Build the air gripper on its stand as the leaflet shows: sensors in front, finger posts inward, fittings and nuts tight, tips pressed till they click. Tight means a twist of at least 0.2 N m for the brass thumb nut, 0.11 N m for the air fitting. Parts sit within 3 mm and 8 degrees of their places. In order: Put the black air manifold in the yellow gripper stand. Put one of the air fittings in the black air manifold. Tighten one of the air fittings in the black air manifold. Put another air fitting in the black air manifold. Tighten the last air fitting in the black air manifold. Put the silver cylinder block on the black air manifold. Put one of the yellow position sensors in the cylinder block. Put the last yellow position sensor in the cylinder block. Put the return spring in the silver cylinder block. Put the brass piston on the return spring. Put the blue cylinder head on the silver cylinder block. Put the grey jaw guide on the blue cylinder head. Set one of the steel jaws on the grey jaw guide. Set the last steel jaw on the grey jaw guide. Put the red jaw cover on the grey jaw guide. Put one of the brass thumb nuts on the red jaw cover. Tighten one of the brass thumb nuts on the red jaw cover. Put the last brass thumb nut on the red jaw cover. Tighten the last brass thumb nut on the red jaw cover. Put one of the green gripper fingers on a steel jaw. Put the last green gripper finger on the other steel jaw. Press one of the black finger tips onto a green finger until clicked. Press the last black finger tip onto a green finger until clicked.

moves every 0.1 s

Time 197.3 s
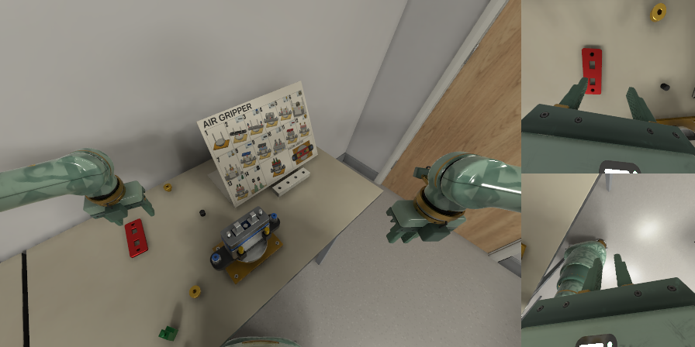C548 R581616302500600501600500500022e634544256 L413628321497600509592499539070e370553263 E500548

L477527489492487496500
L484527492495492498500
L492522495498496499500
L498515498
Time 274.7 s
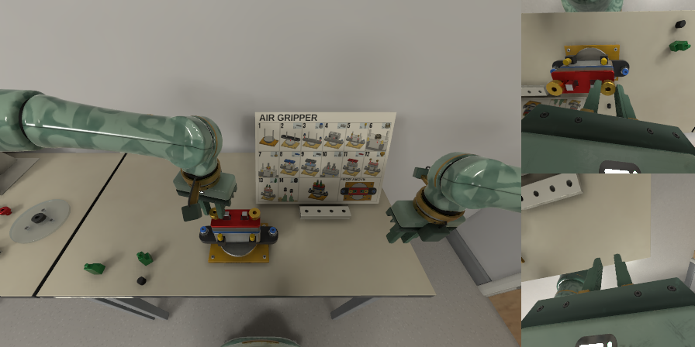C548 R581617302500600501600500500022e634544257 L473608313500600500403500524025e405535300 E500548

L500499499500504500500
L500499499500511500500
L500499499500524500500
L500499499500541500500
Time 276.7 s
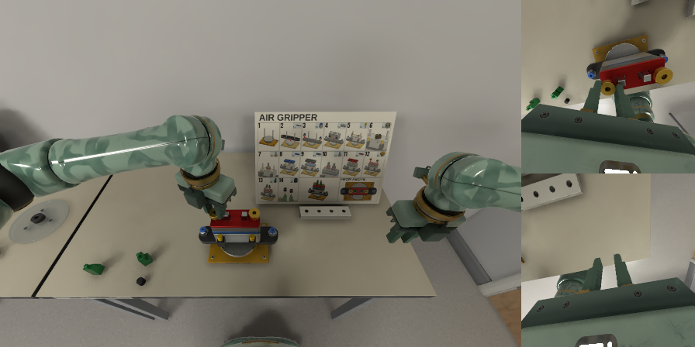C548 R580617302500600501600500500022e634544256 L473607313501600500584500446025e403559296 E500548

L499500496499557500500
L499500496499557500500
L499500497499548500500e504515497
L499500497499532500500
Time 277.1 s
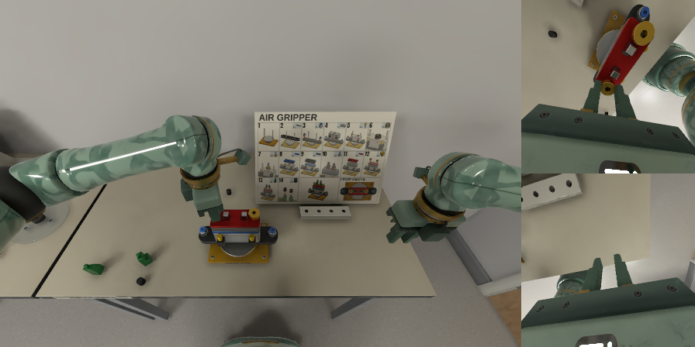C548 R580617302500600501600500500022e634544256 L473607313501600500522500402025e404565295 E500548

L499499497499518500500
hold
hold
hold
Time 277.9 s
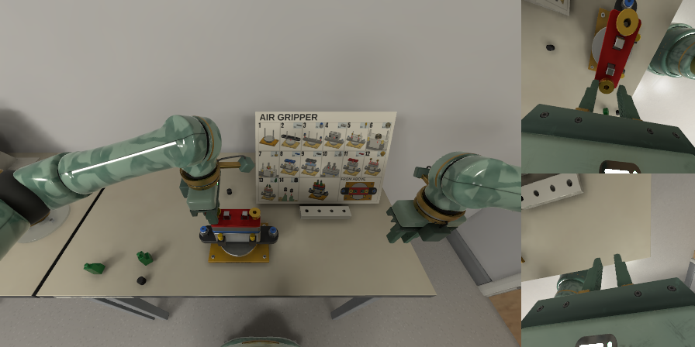C548 R581616302500600501600500500022e634544257 L473607313500600500506500400034e404566295 E500548

L501500501499496500500
L501499500500490499500
L501499500500476499500
L500499500500459500500
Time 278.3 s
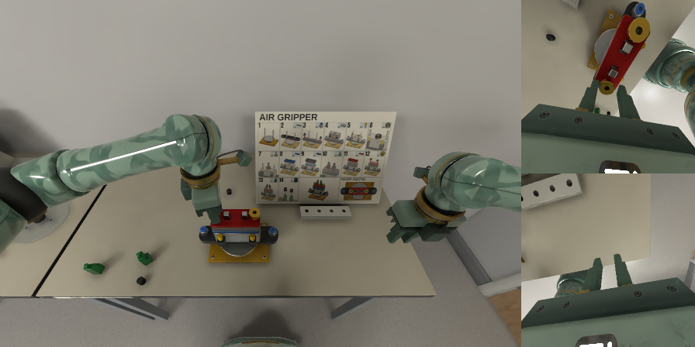C548 R581616302500600501600500500022e634544256 L474607313501600499531499405034e404565295 E500548

L500500500500448500500
L500500500500444500500e497488502
L500499499500444500500
L500499499500443500500
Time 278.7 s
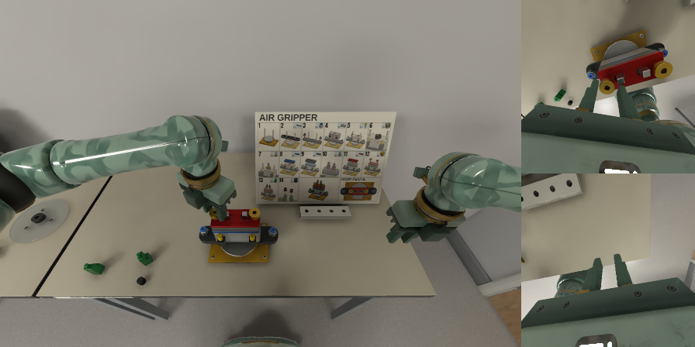C548 R581616302500600501600500500022e634544257 L474607313501600500590499457034e403559296 E500548

L499499499500443500500
L499500500500444500500
L500500500500444500500
L500499500500444500500e500488502
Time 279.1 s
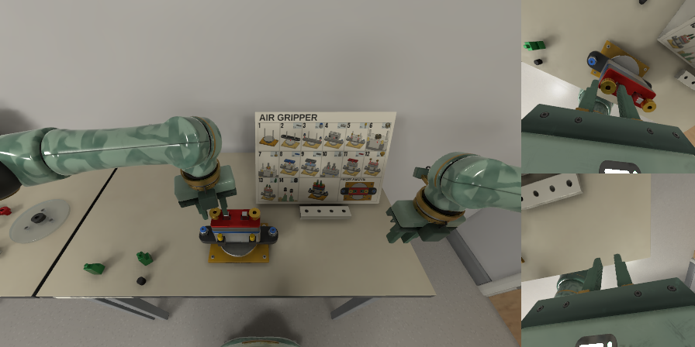C548 R581616302500600501600500500022e634544257 L474608313501600500593499538034e402553298 E500548

L500499499500444500500
L500500499500443500500
L500499499500444500500
L500499500500444500500
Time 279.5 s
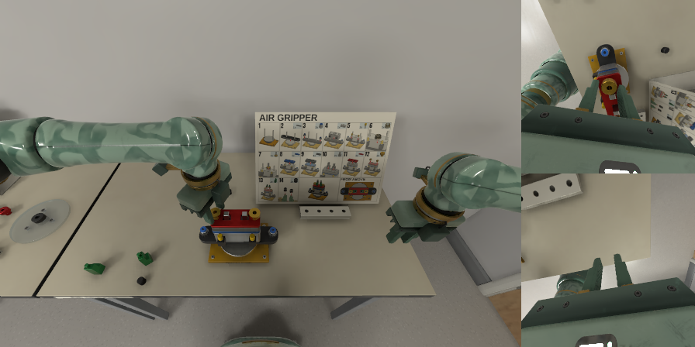C548 R581617302500600501600500500022e634544257 L474608313500600500534500594034e403547299 E500548

L500499500500444500500
L500500499500444500500
L500500499500444499500
L500499499500444499500e499490500
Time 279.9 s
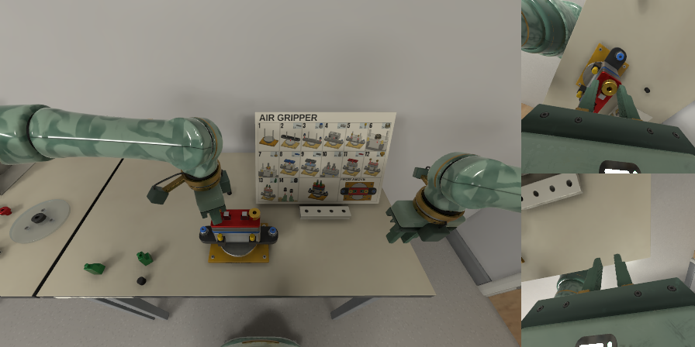C548 R581617302500600501600500500022e634544257 L474608313500600500454500589034e403541299 E500548

L499499500500443500500
L499500500500443500500
L500499500500452500500
L500499499500468500500
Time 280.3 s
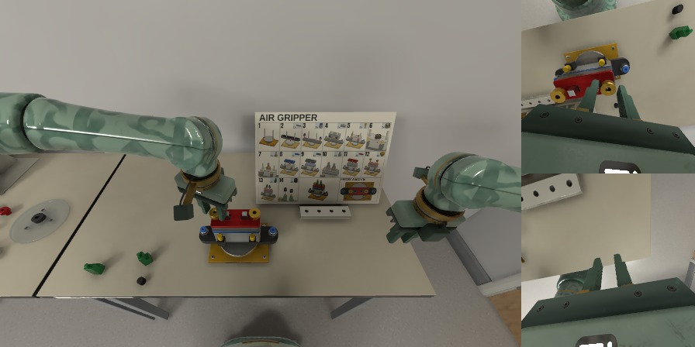C548 R581617302500600501600500500022e634544257 L473608313500600500406500535034e404536300 E500548

L500499499500483500500
L500500499500493500500
hold
hold
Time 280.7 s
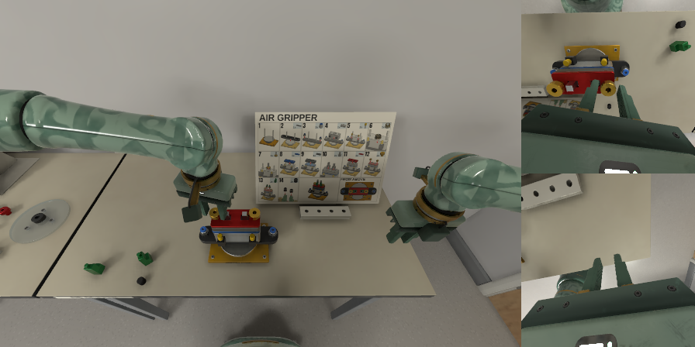C548 R581617302500600501600500500022e634544257 L473608313500600500403500525034e405535300 E500548

L500499500500501499466
hold
L500500500500500500500
hold
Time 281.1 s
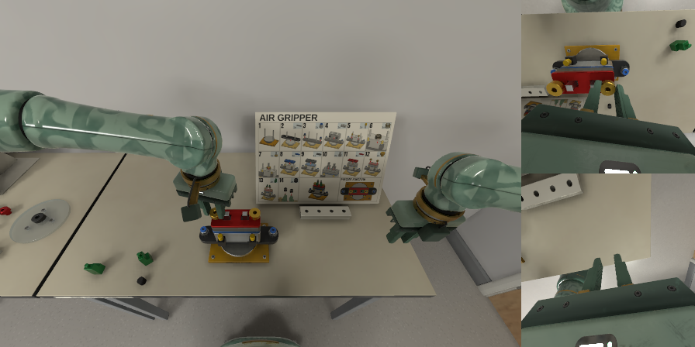C548 R581617302500600501600500500022e634544257 L473608313500600500403500525025e404535300 E500548

L501500499500501500500
L500500499500507500500
L500500499500516500500
L501500499500533500500
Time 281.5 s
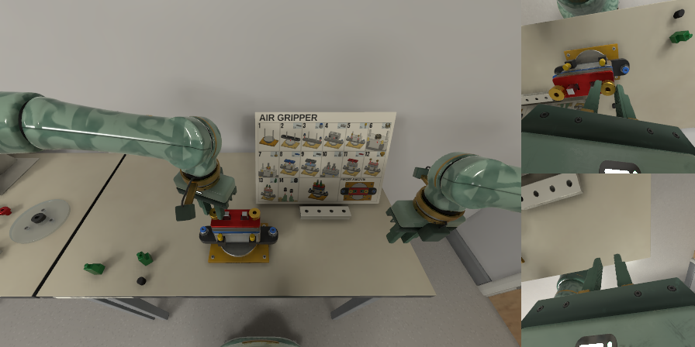C548 R581617302500600501600500500022e634544256 L473608313500600500409500541025e404535300 E500548

L501500499500548500500
L501500499500556500500
L501500499500557500500
L502500498500557500500e498517499
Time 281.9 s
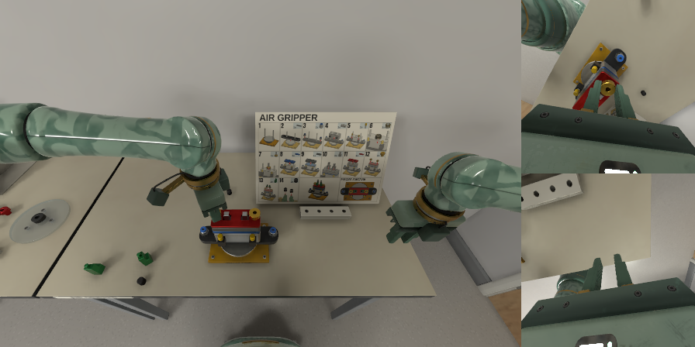C548 R581617302500600501600500500022e634544256 L473608313500600500465500594025e403540299 E500548

L502500498500557500500
L502500498500557500500
L502500497500557500500
L502500497500557500500
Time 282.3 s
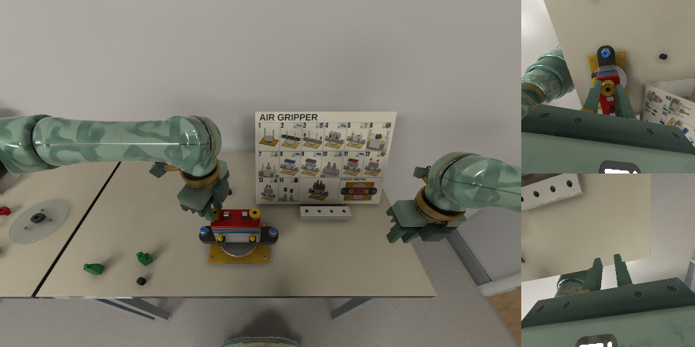C548 R581616302500600501600500500022e634544256 L473607313500600501545499589025e402546298 E500548

L502500497499558500500
L502500496499558500500e500518497
L502500496499557500500
L501500496499557500500
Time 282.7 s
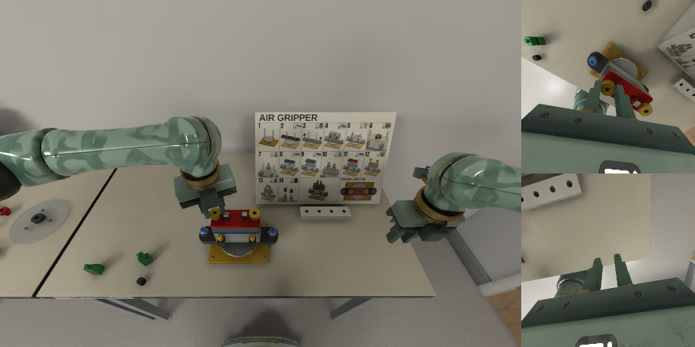C548 R581617302500600501600500500022e634544256 L473608314500600501597499526025e402553297 E500548

L501500495499557500500
L501500495498557500500
L500500495498557500500
L500500495499557500500e503517497
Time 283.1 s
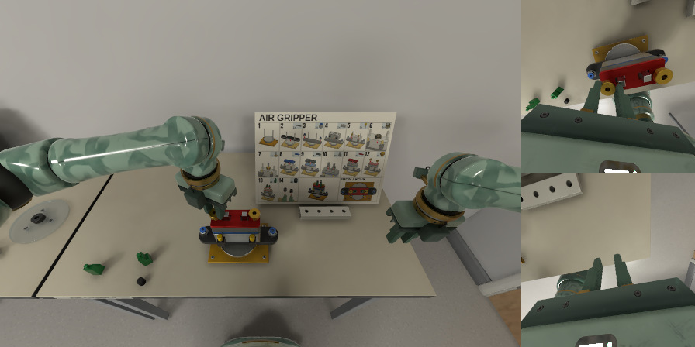C548 R580617302500600501600500500022e634544256 L473608313501600500584499446025e403558296 E500548

L500500495499557500500e503518497
L499500495499557500500e504518496
L499500496499555501500
L499500496499541501500
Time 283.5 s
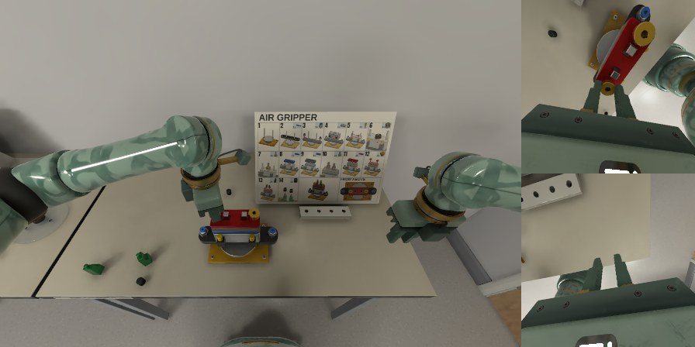C548 R580616302500600501600500500022e634544256 L474608313500600500522500402025e404565295 E500548

L499500496499526500500
L499500496499512500500
hold
hold
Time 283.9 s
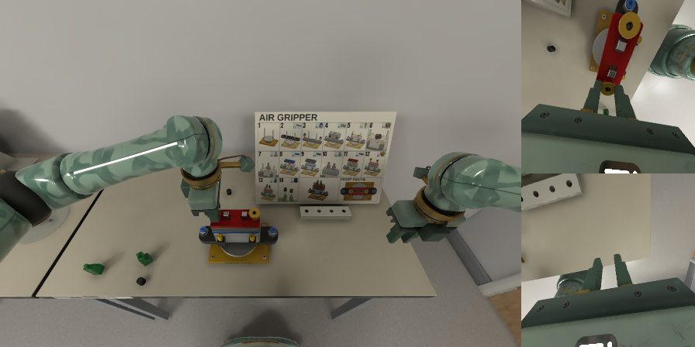C548 R581617302500600501600500500022e634544256 L474608313501600500506500400025e405567294 E500548

L498500497499500500514
L498500497499500500510
hold
hold
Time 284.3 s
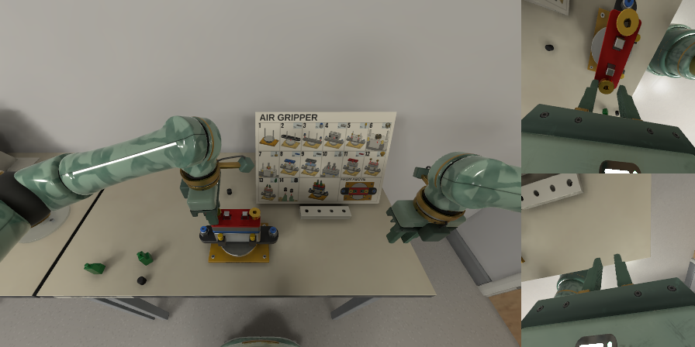C548 R581616302500600501600500500022e634544257 L473608313501600499506499400035e404567295 E500548

L501499500500499500500
L501499500500493500500
L501499500500484500500
L501499500500468500500
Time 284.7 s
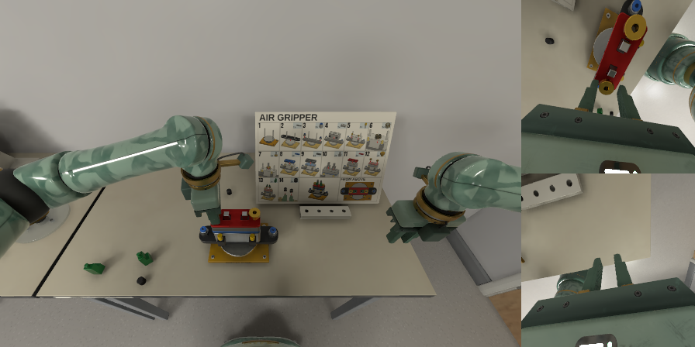C548 R581616302500600501600500500022e634544257 L474607313501600499523499403035e404566295 E500548

L500499500501453500500
L500499499500445500500
L500499499500444500500e498487503
L500500500500443500500
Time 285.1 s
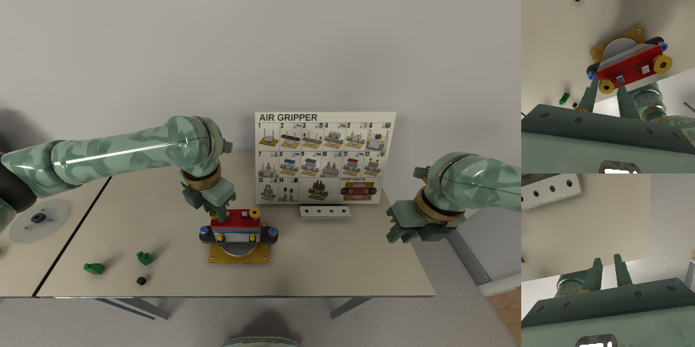C548 R581616302500600501600500500022e634544257 L474607313500600500586500448035e403560297 E500548

L500500500500444500500
L499499499500444500500
L499499499500444500500
L499500499500444500500
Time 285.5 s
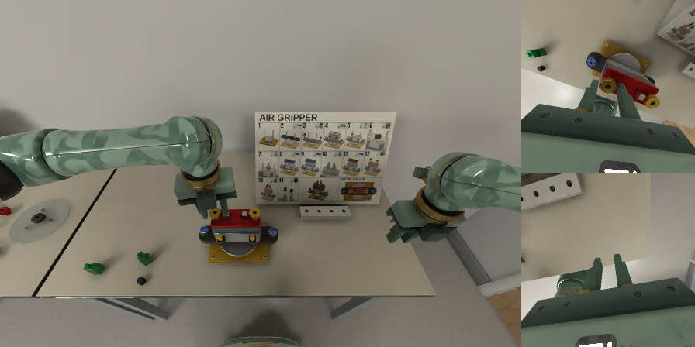C548 R581617302500600501600500500022e634544257 L474607313500600500598500518035e402553298 E500548

L500500500500444500500e499489502
L500499500500443500500
L500499500500444500500
L500499499500444500500
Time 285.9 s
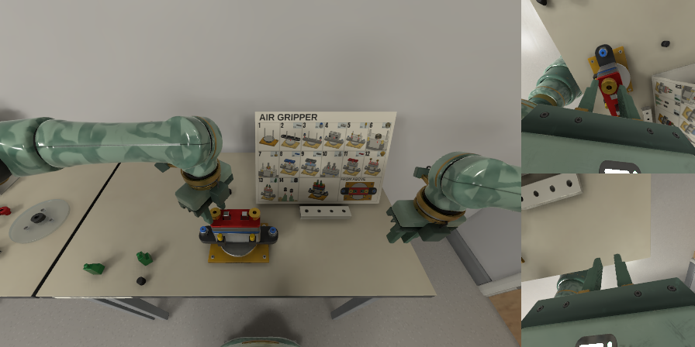C548 R581616302500600501600500500022e634544256 L474607313500600500544500590035e403547299 E500548

L500500499500444500500
L499500499500443500500
L499500500500444500500
L500499500500444499500e500490500
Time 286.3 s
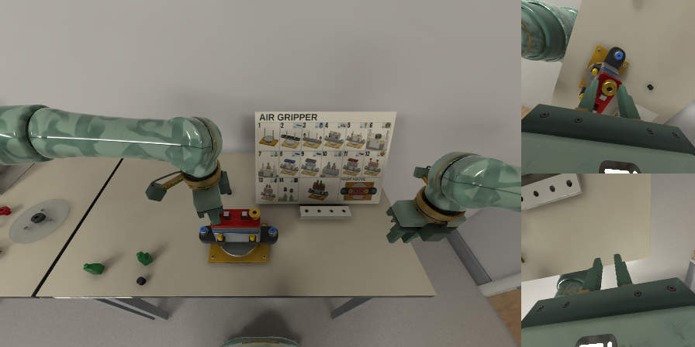C548 R581616302500600501600500500022e634544256 L473608313500600500463500593035e403541299 E500548

L500499499500444500500
L499500499500444500500
L500500500500447500500
L500499500500460500500
